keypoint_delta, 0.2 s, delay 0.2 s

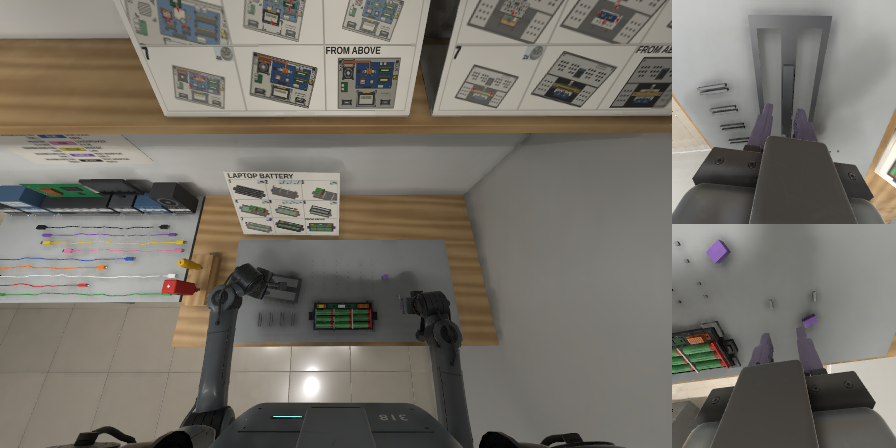R 267 872 16, -1 100 0, 100 1 1, 36. L -257 875 87, 1 100 -1, 33 0 94, 32. Base. Head 0 69. Camera 947, 0 93 36, 100 0 0

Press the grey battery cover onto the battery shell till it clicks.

R555500498501501500501500500 L502500504490500503506501499 B500500500 E500500
